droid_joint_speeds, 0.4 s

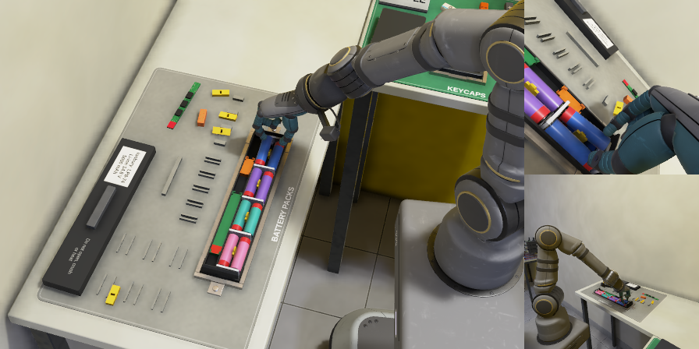R joints 51 2 14 136 76 18 -97, 398 -178 38, 7 -2 -100, 98 -17 7, 12, tips 13 22 105, 13 56 105, 6 37 62. Torso joints 428. Base. Camera 339 671 1049, 5 -60 -80, -99 -11 1

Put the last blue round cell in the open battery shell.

[0.01, 0.08, 0.01, 0.02, 0.29, -0.03, -0.32, 1.00, 0.003, 0.021, -0.005, 0.003, -0.014, -0.002, 0.000, 0.000, -0.005, 0.000, 0.000, 0.000, 0.000]
